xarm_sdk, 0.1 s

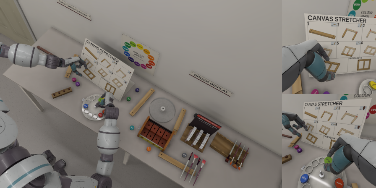R 618 64 104, -24 51 -83, 90 43 0, 15, tips 21 32 153, 24 80 155, 9 54 83. L 650 329 132, 21 -53 -82, -93 -37 0, 31, tips 21 -23 154, 22 -93 155, 9 -54 93. Base. Camera 271 -526 1682, 35 25 -90, 74 -66 10
right.set_servo_cartesian([617.7, 64.0, 104.5, 179.7, -34.3, 115.5])
right.set_gripper_position(107)
right.move_thumb(21.4, 31.5, 153.3)
right.move_index(23.6, 79.5, 155.0)
right.move_middle(8.8, 54.3, 83.0)
left.set_servo_cartesian([650.1, 329.2, 131.7, -180.0, -34.9, -68.2])
left.set_gripper_position(218)
left.move_thumb(21.2, -22.6, 153.7)
left.move_index(21.9, -92.7, 154.7)
left.move_middle(8.9, -54.4, 92.9)
base.move(0.0, 0.0, 0.0)

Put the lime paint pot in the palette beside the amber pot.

right.set_servo_cartesian([622.5, 87.5, 96.6, 179.5, -34.8, 125.2])
right.set_gripper_position(0)
right.move_thumb(22.4, 38.3, 152.2)
right.move_index(24.3, 73.3, 154.1)
right.move_middle(8.7, 54.3, 82.9)
left.set_servo_cartesian([650.2, 329.6, 131.8, -180.0, -35.0, -68.2])
left.set_gripper_position(217)
left.move_thumb(21.4, -22.1, 153.7)
left.move_index(21.6, -93.0, 154.6)
left.move_middle(8.9, -54.4, 93.1)
base.move(-0.1, 0.1, 0.0)
